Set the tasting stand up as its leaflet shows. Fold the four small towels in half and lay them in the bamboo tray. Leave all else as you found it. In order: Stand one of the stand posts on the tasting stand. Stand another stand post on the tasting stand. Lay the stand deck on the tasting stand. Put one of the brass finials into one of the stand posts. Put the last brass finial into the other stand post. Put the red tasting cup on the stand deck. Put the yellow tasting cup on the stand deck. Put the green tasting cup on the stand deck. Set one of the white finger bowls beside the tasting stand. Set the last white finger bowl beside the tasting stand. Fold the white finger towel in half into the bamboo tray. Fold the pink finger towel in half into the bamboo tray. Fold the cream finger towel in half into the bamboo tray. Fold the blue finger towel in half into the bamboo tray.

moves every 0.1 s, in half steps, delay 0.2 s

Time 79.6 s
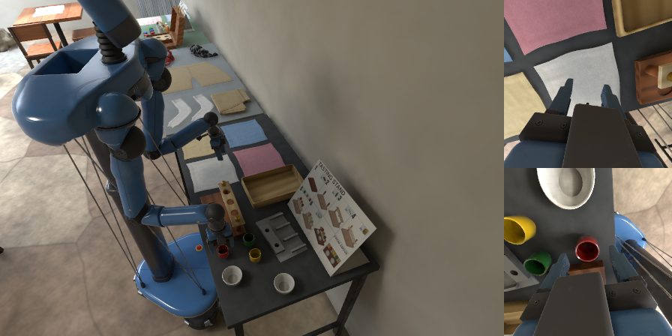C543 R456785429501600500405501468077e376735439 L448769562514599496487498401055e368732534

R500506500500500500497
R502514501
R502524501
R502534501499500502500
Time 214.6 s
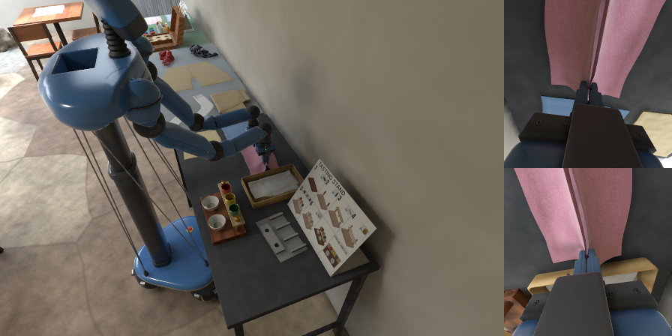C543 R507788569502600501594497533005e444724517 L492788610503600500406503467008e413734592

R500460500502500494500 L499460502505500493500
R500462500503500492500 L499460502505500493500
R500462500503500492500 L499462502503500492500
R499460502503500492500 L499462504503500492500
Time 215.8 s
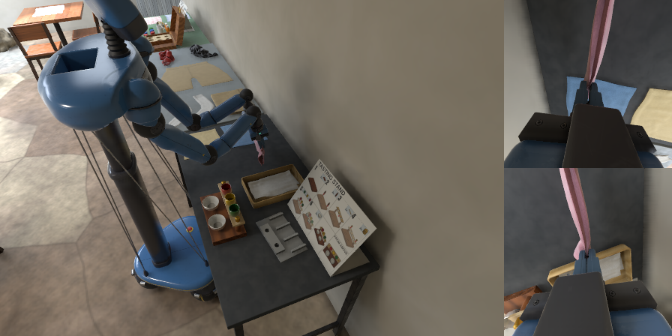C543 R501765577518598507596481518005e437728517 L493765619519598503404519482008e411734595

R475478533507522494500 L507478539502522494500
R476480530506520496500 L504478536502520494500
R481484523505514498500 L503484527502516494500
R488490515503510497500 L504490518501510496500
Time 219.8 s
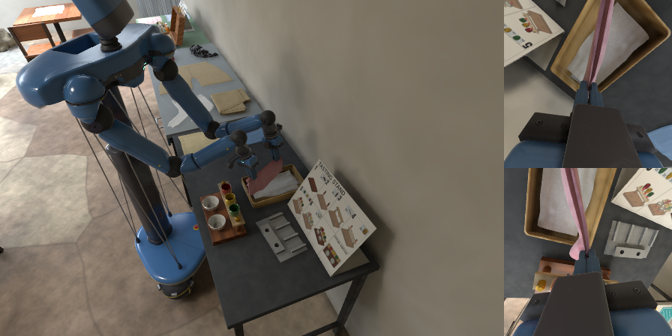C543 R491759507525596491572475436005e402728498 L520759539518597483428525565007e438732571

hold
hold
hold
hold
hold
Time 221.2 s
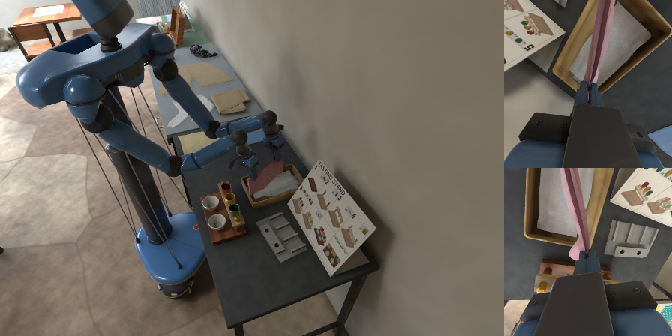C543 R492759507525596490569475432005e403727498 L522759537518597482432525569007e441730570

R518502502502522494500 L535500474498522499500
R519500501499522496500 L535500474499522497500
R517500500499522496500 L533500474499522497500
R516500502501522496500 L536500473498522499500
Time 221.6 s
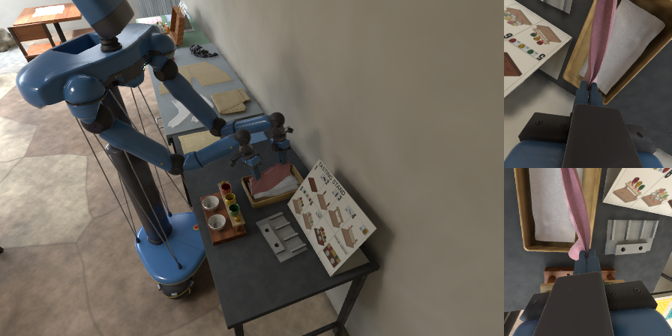C543 R496759508526596486556473422005e406725499 L530759532515597479444526579007e448724568

R516500502501520496500 L536500473498522499500
R517500500501520496500 L535500474499522497500
R517502500501520496500 L532502476499522497500
R515506499501518496500 L527504478499518497500
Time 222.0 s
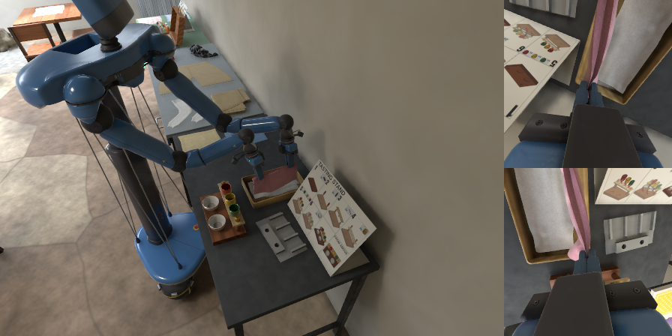C543 R500760508526595483542473414005e409722501 L538760526511596476458527587007e456715565

R510512495501514496500 L522510480501512498500
R507516492 L514516484500506500500
R504522489 L509520488
R502522490 L503520491
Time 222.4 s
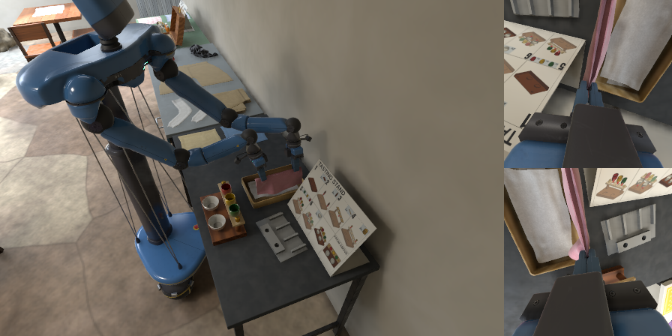C543 R503762507526595481533473410005e411720501 L543762521509596474467527590007e462707562

R500516494 L503516492
R499508496 L501510496
R499502497
hold
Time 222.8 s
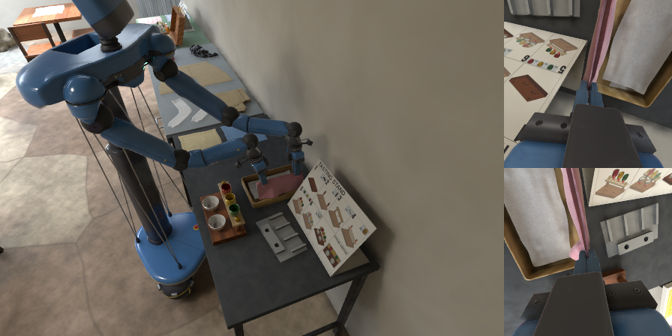C543 R504766505526595481533473410005e410720500 L544766520509596474467527590007e463705561

hold
hold
hold
L500500500501502498500
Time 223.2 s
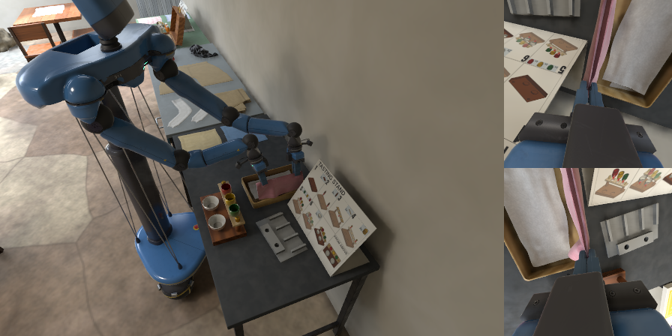C543 R504766505526595481533473410005e410720500 L544766520509596474467527590007e463705561

R500500500
R499504502 L499504502
R497508501 L499508502
R497514501 L499514502
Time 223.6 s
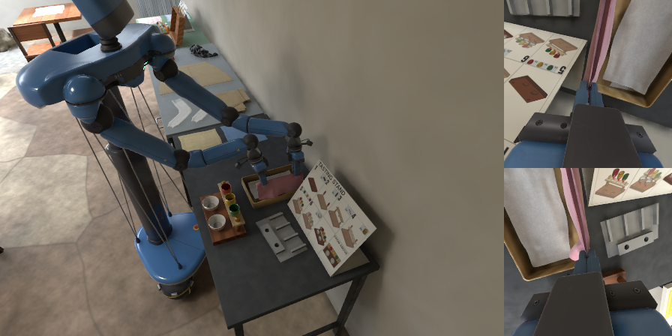C543 R504767505526595481533473410005e411720500 L544767520509596474468527591007e463706561

R499518504 L501516504
R497518508 L499518508
R493516512 L495518513
R491516518 L493516519
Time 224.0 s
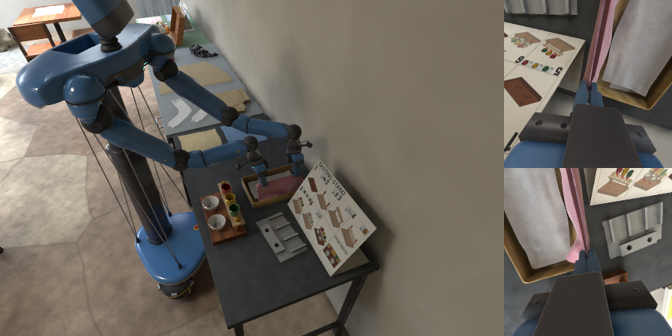C543 R504770506526595481533473410005e410721500 L544770521509596474468527591007e463706561

R492516523 L494514523
R491516524 L494514523
R491516524 L492516523
R492516523500502500500 L492516523
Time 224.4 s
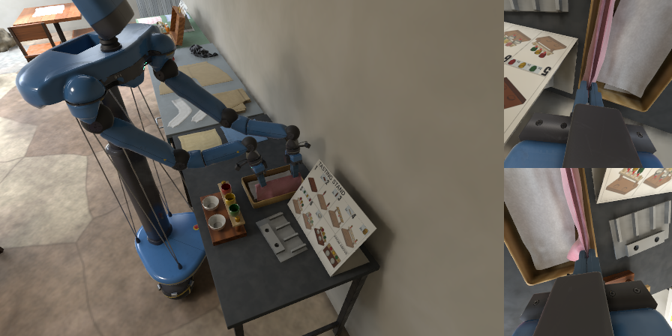C543 R502774511526595481533473410005e409721502 L542774525509596474467527591007e461710564

R490516522 L491516524
R492514523 L494516523500500500500
R492516523 L494518523
R492518523 L494516523
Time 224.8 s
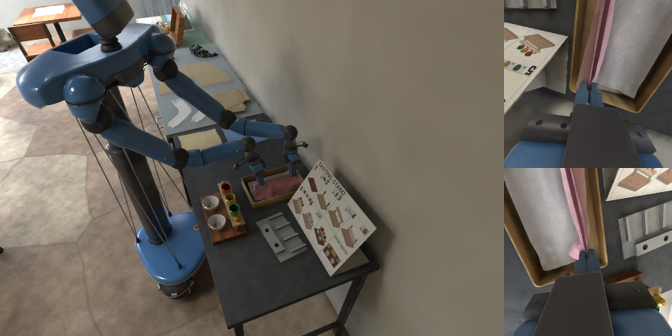C543 R500778516526595481532473410005e408722505 L540778531509596474467527590007e458714567

R492518523502500501500 L492516523502500501500
R492518523 L492518523
R492516523 L494518523
R490516522502502501500 L492518523
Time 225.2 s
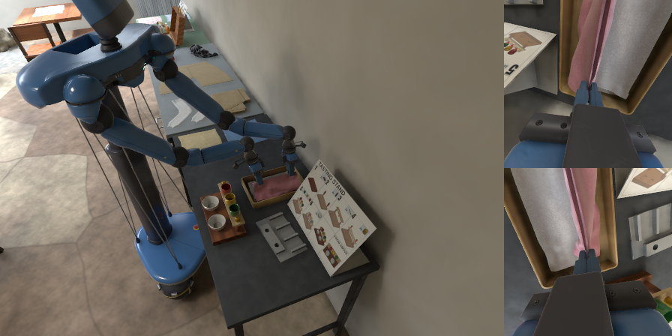C543 R499782521526595482533473409005e408721507 L539782536509596475467526591007e456717569

R492518523 L492518523503500499500
R492518521502500501500 L494516521504500499500
R491516518504500501500 L495516519504502501500
R493516519 L493518519
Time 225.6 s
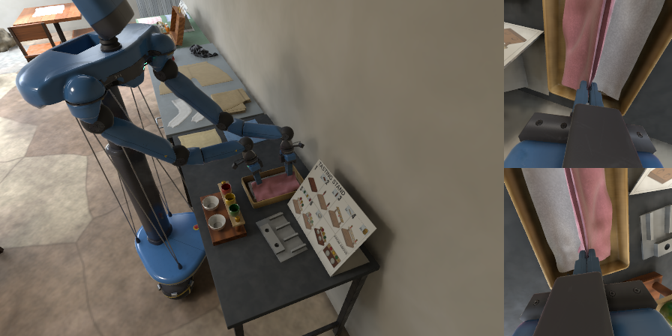C543 R497786526526595482533474409005e407721509 L537786541509597476467525591007e454719572

R493518519504500501500 L493518519504500501500
R493516519504500501500 L496516518
R493514519504500501500 L496514518504500499500
R494514517504500501500 L494514517504500499500
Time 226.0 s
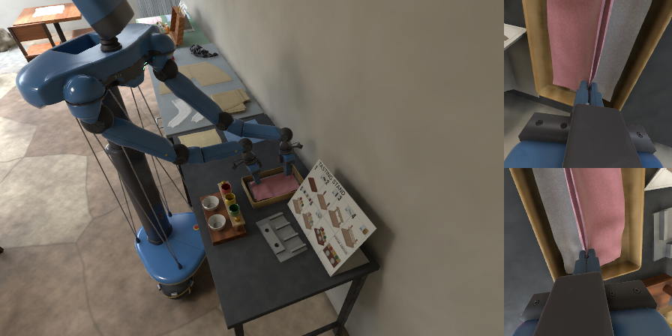C543 R496790530525596485533477409005e408720510 L536790545507597478467523592007e454720573

R495512515506502502500 L495512515504500501500
R493510512506502502500 L495510515506500502500
R493508512506500502500 L497508514506502502500
R494508511 L496508511506502502500
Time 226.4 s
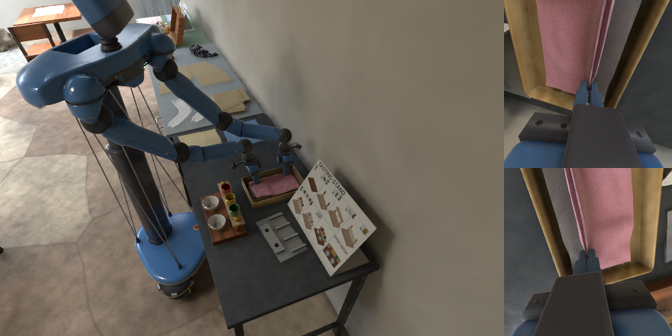C543 R494793534524596488533480408005e408719511 L535793548507598482466520592007e453721574

R497506508504500501500 L497504508
L499502504
R499500502
L499500502
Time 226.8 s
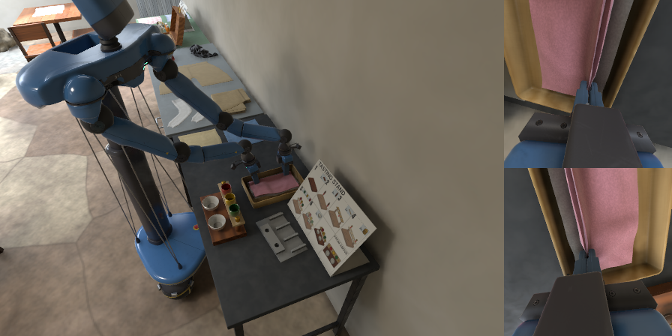C543 R494794535523597490534483407005e408719512 L534794550506598484467517593007e454720574

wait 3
R498500499500500500523 L500500500500500500521
hold
hold
L500498500
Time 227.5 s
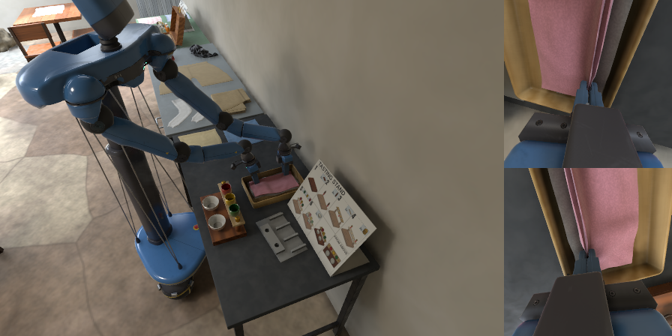C543 R494794535523597490534483407007e408719512 L534794550506598483467518593012e454721574

R500498500
hold
hold
hold
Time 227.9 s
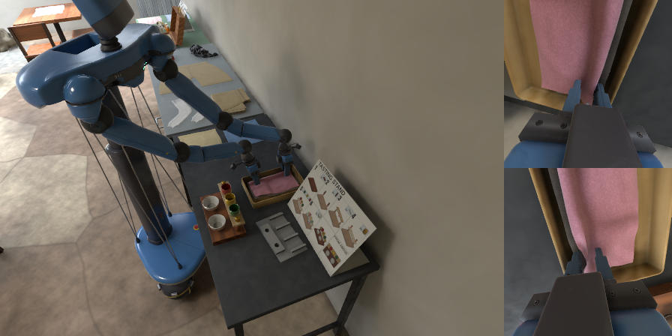C543 R494794535523597490534483407028e408719512 L534794550506598484467517593028e454721574

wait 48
R499494502 L498494499
R499490502 L498488499
R499484504 L499482502
R497478503 L499478504
R497474503 L498474506
